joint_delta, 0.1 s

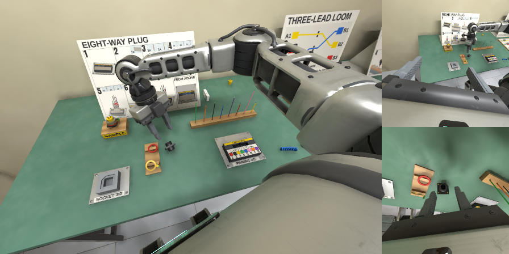R joints 86 22 -97 87 -81 96 42, 408 -95 71, -30 -14 -94, 39 -92 1, 45. L joints 140 122 -66 134 -47 94 -5, 207 334 387, 72 -47 -51, -58 -81 -8, 110. Torso joints 379. Base. Head -29 50. Camera 107 -37 447, 56 -31 -77, -48 -88 0

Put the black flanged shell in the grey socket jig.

R489531511519512467626500 L500500500499500500500500 B500500500 E501500
